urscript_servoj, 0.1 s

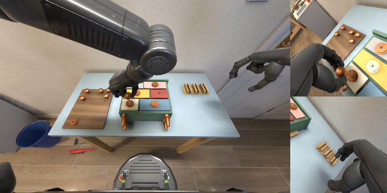R joints 150 88 -109 123 99 -81 19, 380 -345 230, 0 0 -100, 94 33 0, 55, tips 15 12 125, 24 81 125, 6 82 125, -10 40 66, -22 39 59. L joints 142 8 -113 113 116 -98 159, 367 67 174, 0 0 -100, -32 -95 0, 20, tips 15 -28 124, 24 -63 125, 6 -64 125, -10 -42 56, -22 -42 51. Torso joints 211. Base. Head 0 46. Camera 132 -2 468, 60 0 -80, 0 -100 0
servoj([2.6134, 1.5326, -1.9097, 2.1523, 1.7233, -1.4213, 0.3273]) # right
rq_move(110) # right
set_thumb([0.015, 0.012, 0.125]) # right
set_index([0.024, 0.081, 0.125]) # right
set_middle([0.006, 0.082, 0.125]) # right
set_ring([-0.010, 0.040, 0.066]) # right
set_little([-0.022, 0.039, 0.059]) # right
servoj([2.4789, 0.1404, -1.9716, 1.9658, 2.0238, -1.7135, 2.7774]) # left
rq_move(202) # left
set_thumb([0.015, -0.028, 0.124]) # left
set_index([0.024, -0.063, 0.125]) # left
set_middle([0.006, -0.064, 0.125]) # left
set_ring([-0.010, -0.042, 0.056]) # left
set_little([-0.022, -0.042, 0.051]) # left
set_torso([0.211])
set_base([0.000, 0.000, 0.0000])
set_head([0.0010, 0.8004])

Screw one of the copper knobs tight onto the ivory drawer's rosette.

set_thumb([0.015, 0.011, 0.125]) # right
set_little([-0.021, 0.039, 0.059]) # right
servoj([2.4486, 0.1153, -1.9956, 1.9831, 1.9939, -1.6841, 2.8192]) # left
rq_move(240) # left
set_thumb([0.017, -0.042, 0.120]) # left
set_index([0.022, -0.056, 0.123]) # left
set_middle([0.006, -0.057, 0.122]) # left
set_ring([-0.011, -0.043, 0.056]) # left
set_little([-0.021, -0.041, 0.051]) # left
